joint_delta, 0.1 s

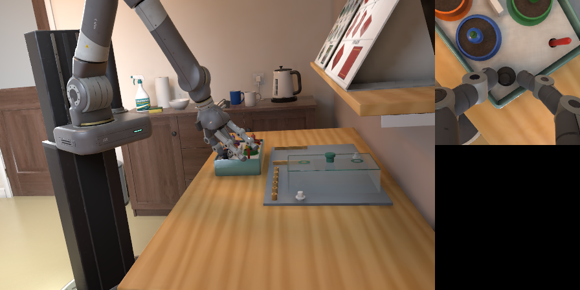R joints -8 20 27 136 15 14 17, 382 290 83, 7 32 -95, 99 -9 5, 22, tips 0 -24 176, 30 124 157, 0 22 179, -30 121 161. Torso joints 702. Base. Camera 1184 -564 422, -67 69 -26, 73 68 -9

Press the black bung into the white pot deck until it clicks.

R377487401480403540633501t500500500i500500501m500499500r500503497 B500500500
